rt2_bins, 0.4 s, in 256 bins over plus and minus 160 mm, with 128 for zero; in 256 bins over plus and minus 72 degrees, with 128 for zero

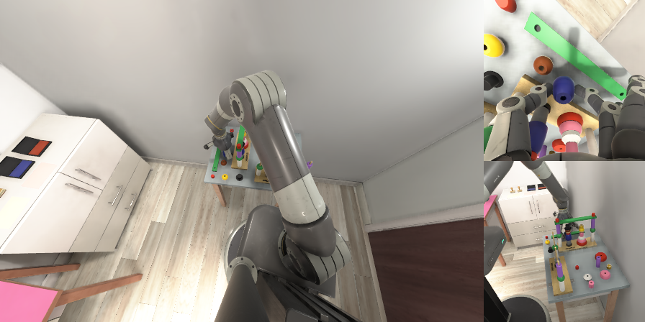R 455 423 49, 5 -5 -100, 71 70 0, 37, tips 0 -32 176, 30 117 163, 0 28 178, -30 111 168. Camera 2 177 870, 45 15 -88, 31 -95 0

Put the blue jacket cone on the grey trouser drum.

0 128 128 198 128 128 128 218 128 129 128 128 120 133 128 127 128 128 125 130
